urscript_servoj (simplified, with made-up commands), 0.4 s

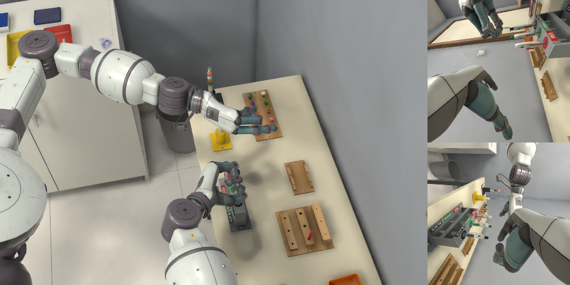R joints 134 43 -97 132 22 -53 17, 717 35 982, 87 -4 -49, 12 98 14, 0, tips 24 44 133, 27 72 135, 9 54 92. L joints 112 68 -77 117 15 -12 10, 837 208 990, 94 -6 -35, -8 92 -38, 72, tips 21 8 153, 22 -114 154, 9 -55 93. Torso joints 275. Base. Camera 416 -693 2241, 17 56 -81, 94 -34 -3
right: servoj([2.3399, 0.7526, -1.6861, 2.3028, 0.3863, -0.9242, 0.3003])
right: rq_move(255)
right: set_thumb([0.024, 0.044, 0.133])
right: set_index([0.027, 0.072, 0.135])
right: set_middle([0.009, 0.054, 0.092])
left: servoj([1.9467, 1.1853, -1.3515, 2.0426, 0.2585, -0.2130, 0.1818])
left: rq_move(101)
left: set_thumb([0.021, 0.008, 0.153])
left: set_index([0.022, -0.114, 0.154])
left: set_middle([0.009, -0.055, 0.093])
set_torso([0.275])
set_base([0.000, 0.000, 0.0000])

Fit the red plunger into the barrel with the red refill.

right: servoj([2.3691, 0.8518, -1.7196, 2.2000, 0.5064, -0.7159, 0.1708])
right: rq_move(246)
right: set_thumb([0.024, 0.041, 0.133])
right: set_index([0.027, 0.077, 0.135])
right: set_middle([0.008, 0.054, 0.092])
left: servoj([1.9477, 1.1856, -1.3520, 2.0433, 0.2592, -0.2134, 0.1815])
left: rq_move(145)
left: set_thumb([0.022, -0.006, 0.154])
left: set_index([0.023, -0.097, 0.144])
